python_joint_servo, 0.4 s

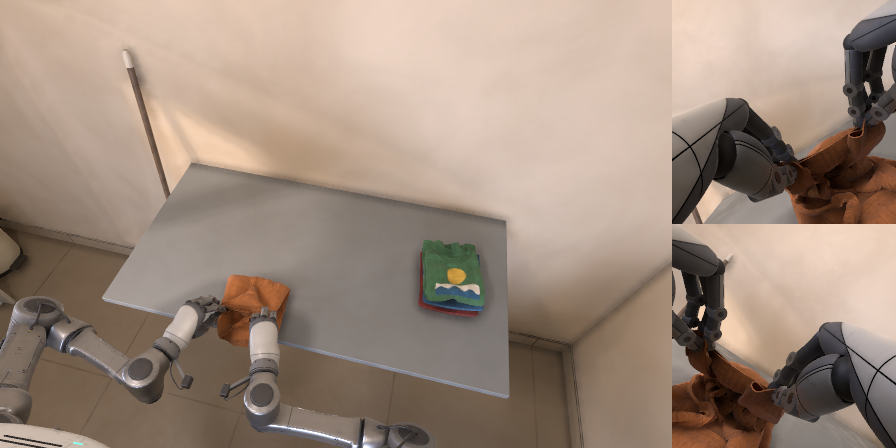R joints 35 48 -75 139 -36 -76 88, 514 -74 104, 66 25 -71, 70 15 70, 0, tips 19 52 132, 26 59 137, 6 58 136, -11 52 131. L joints 51 45 -91 138 -35 -91 99, 511 48 103, 67 -21 -71, -70 11 -70, 0, tips 19 -50 132, 26 -60 136, 6 -59 136, -11 -52 131. Torso joints 691. Base. Camera 104 -354 1104, 60 13 -79, 22 -97 1
right.servo_j([0.615, 0.844, -1.314, 2.425, -0.632, -1.334, 1.543])
right.gripper.move(0.000)
right.move_thumb(0.019, 0.052, 0.132)
right.move_index(0.026, 0.059, 0.137)
right.move_middle(0.006, 0.058, 0.136)
right.move_ring(-0.011, 0.052, 0.131)
left.servo_j([0.881, 0.787, -1.596, 2.407, -0.615, -1.596, 1.732])
left.gripper.move(0.000)
left.move_thumb(0.019, -0.050, 0.132)
left.move_index(0.026, -0.060, 0.136)
left.move_middle(0.006, -0.059, 0.136)
left.move_ring(-0.011, -0.052, 0.131)
torso.move(0.691)
base.move(0.000, 0.000, 0.000)

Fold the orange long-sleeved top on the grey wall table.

right.servo_j([0.572, 0.841, -1.327, 2.399, -0.719, -1.305, 1.569])
right.move_thumb(0.019, 0.062, 0.128)
right.move_index(0.023, 0.046, 0.131)
right.move_middle(0.006, 0.051, 0.132)
left.servo_j([0.854, 0.776, -1.623, 2.382, -0.686, -1.598, 1.746])
left.move_thumb(0.019, -0.059, 0.128)
left.move_index(0.023, -0.048, 0.131)
left.move_middle(0.006, -0.053, 0.133)
